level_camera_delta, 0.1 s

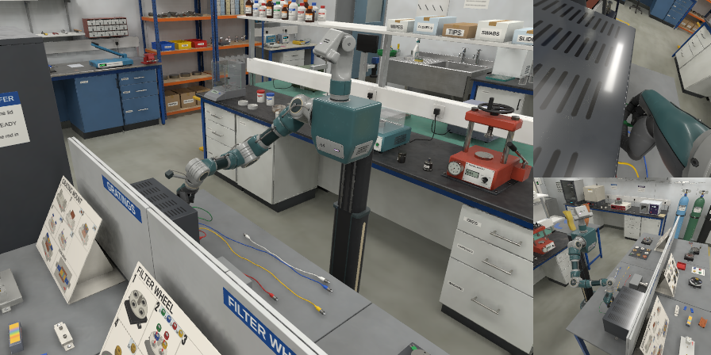R -338 839 1452, -14 95 -27, -43 18 88, 0, tips 13 36 106, 19 55 108, 7 46 63, -10 43 56, -22 42 51. Base. Camera 946, 0 42 91, 100 -1 0

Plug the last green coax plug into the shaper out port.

R494500496500497500501t509523484i506477482m500500500r500500500l501500500 B500500500
